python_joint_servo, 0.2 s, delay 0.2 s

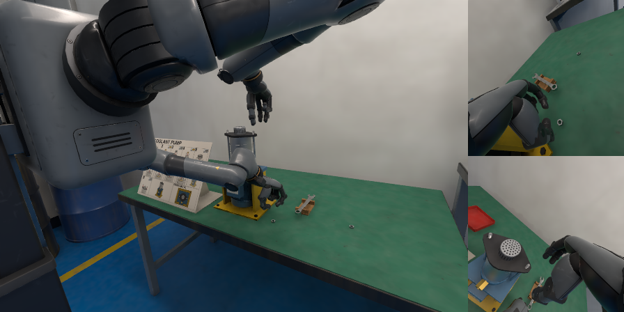R joints 92 68 -87 125 61 -66 79, 566 -76 364, 0 -1 -100, 99 13 -1, 62, tips 17 8 123, 27 86 125, 6 86 125, -13 41 66. L joints 39 7 -71 78 4 -64 66, 522 -146 59, 1 0 -100, -95 32 -1, 9, tips 17 -29 107, 25 -63 109, 6 -44 72, -13 -40 65. Torso joints 683. Base. Camera -95 -498 456, 74 61 -27, 62 -78 -8
right.servo_j([1.607, 1.192, -1.513, 2.187, 1.073, -1.148, 1.379])
right.gripper.move(0.062)
right.move_thumb(0.017, 0.008, 0.123)
right.move_index(0.027, 0.086, 0.125)
right.move_middle(0.006, 0.086, 0.125)
right.move_ring(-0.013, 0.041, 0.066)
left.servo_j([0.675, 0.125, -1.244, 1.359, 0.075, -1.114, 1.145])
left.gripper.move(0.009)
left.move_thumb(0.017, -0.029, 0.107)
left.move_index(0.025, -0.063, 0.109)
left.move_middle(0.006, -0.044, 0.072)
left.move_ring(-0.013, -0.040, 0.065)
torso.move(0.683)
base.move(0.000, 0.000, 0.000)

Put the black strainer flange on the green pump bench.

right.servo_j([1.676, 0.934, -1.501, 2.047, 1.091, -1.266, 1.516])
right.move_thumb(0.017, 0.007, 0.123)
right.move_ring(-0.013, 0.040, 0.066)
left.servo_j([0.687, 0.134, -1.223, 1.410, 0.095, -1.164, 1.123])
left.move_thumb(0.018, -0.029, 0.107)
left.move_middle(0.006, -0.044, 0.074)
left.move_ring(-0.013, -0.040, 0.066)
